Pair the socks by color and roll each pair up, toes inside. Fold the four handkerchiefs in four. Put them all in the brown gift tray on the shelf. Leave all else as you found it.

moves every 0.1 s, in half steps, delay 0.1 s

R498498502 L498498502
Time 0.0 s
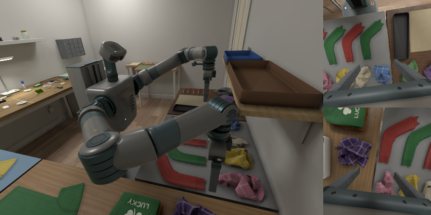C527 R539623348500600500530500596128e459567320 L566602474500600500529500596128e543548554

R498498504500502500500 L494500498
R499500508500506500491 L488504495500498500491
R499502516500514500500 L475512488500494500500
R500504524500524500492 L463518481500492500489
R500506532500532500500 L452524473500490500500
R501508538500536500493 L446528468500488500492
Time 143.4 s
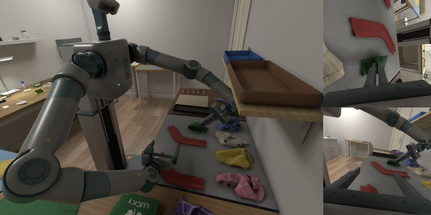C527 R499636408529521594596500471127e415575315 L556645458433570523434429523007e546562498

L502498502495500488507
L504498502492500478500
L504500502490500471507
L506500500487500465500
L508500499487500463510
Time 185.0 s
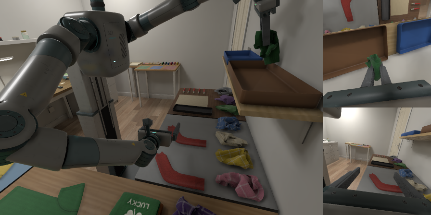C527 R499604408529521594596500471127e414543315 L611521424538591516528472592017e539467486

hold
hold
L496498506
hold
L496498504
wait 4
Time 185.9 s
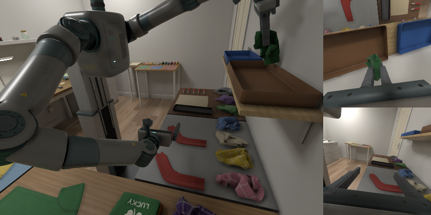C527 R499604408529521594596500471127e414543315 L610521425538591516528472592017e539467486

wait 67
L498502504
L498508504
L502520504500500502500
L504530502
L506536502500500504500
L504538502
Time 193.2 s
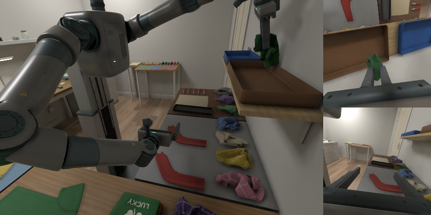C527 R499604408529521594596500471127e414543315 L611526424536592516529472592017e540470485

L506538504500500502500
L507538508500500502500
L507536514502498502500
L507532520
L508532527504500500500
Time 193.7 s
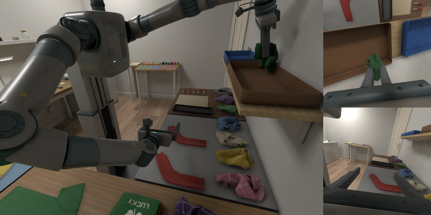C527 R499604408529521594596500471127e414543315 L613533425535592518528472592017e541474484

L508528531
L508526533506500498500
L509524535508500497500
L507522536514500495500
L506518534516500495500
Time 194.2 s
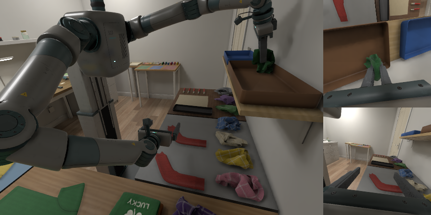C527 R499604408529521594596500471127e414543315 L616540431536591522528468590017e543477488

L504512528514500495500
L503508520510500497500
L501504514
hold
hold
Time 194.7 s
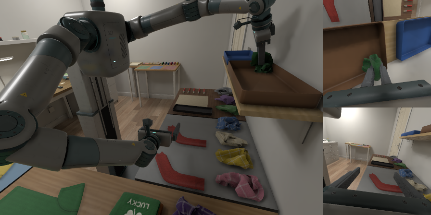C527 R499604408529521594596500471127e414543315 L617543436538588529527460587017e543479487

hold
hold
hold
hold
L496496502
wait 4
L496498504502500500500
L496500502504500498500
L496502500508500497500
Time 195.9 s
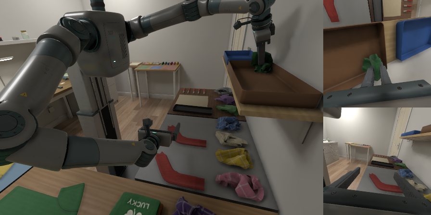C527 R499604408529521594596500471127e414543315 L617543436538588529527459587017e543479486

L496502496512500495500
L496504496514500495500
L494504494514500495500
L496504496516500495500
L494502496516500495500
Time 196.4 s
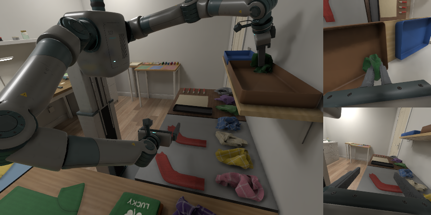C527 R499604408529521594596500471127e414543315 L617544434540584537526451583017e540482478

L494502496516500495500
L494502498514500495500
L494504498514500495500
L496502498512500495500
hold
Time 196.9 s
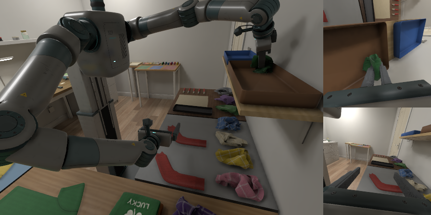C527 R499604408529521594596500471127e414543315 L616545432543577546524441577017e535487469

hold
L496498506
L494498506
hold
hold
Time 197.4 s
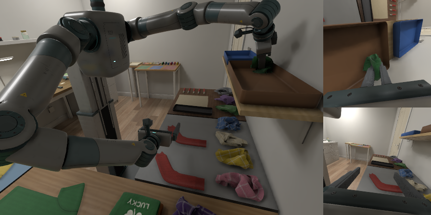C527 R499604408529521594596500471127e414543315 L616545432544576548523439575017e534488468

L494498502496500500506
L494500498490500503515
L493500492482500505500
L493500488474500508510
L491498485469500510500
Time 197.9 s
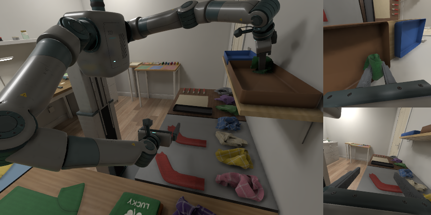C527 R499604408529521594596500471127e414543315 L616545430542580543524444579042e536486471

L489496485465500511512
L489494483463500513500
L489492485463500513507
L489484489465500513500
L489476493471500510504
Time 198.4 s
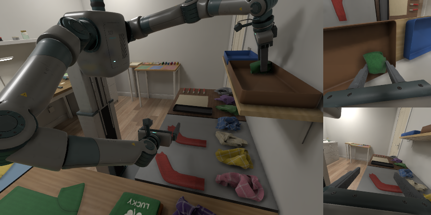C527 R499604408529521594596500471127e414543315 L614545426535591520528469591061e543480485

L492464501476500506500
L492456507484502505503
L493450513486500503500e504470528
L489448513488500505500
L483444517490500507500
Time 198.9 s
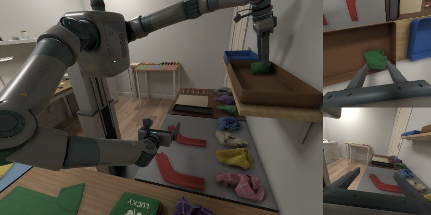C527 R499604408529521594596500471127e414543315 L613538426531595507529484594068e545476493

L473442520491500513500
L469446520495498514500
L469458518497498512500
L479474512499500508500
hold
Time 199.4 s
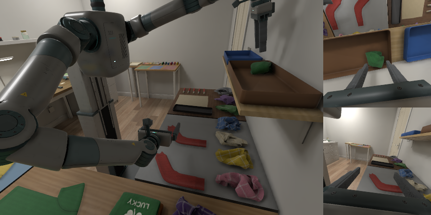C527 R499604408529521594596500471127e414543315 L608526429524597501529492595068e545469499

hold
hold
R502498498496500500500 L486498507500498500500
R505498490490500503490 L471496510498496502496
R512498477480500505500 L443494518498492502500
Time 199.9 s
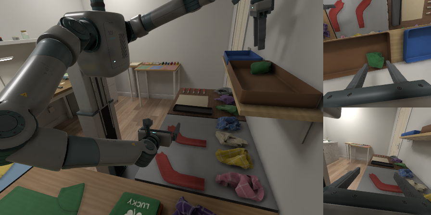C527 R499604407529522593596499471127e415542314 L606525429522598501529492595067e545468501

R518498467473500510480 L419494524496490504495
R523498458467500510500 L402492529496488506500
R525498452465500511491 L394492530495486508495
R526496450463500511500 L390492530495486508500
R528498450461500513490 L390494530495486508495
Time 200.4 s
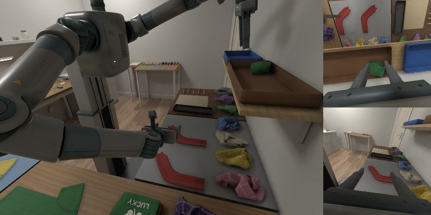C527 R503604399526543586596500471098e418531311 L588524434519598500521496598054e546462516

R528498450461502513500 L392496528497484508500e495478544
R526498450461502513492 L395502524497484510496e494482532
R527500452463500513500 L403514517499482510500
R529502452463500511491 L409524511499482510497
R529504454461500511500e554464502 L416534504499482510500
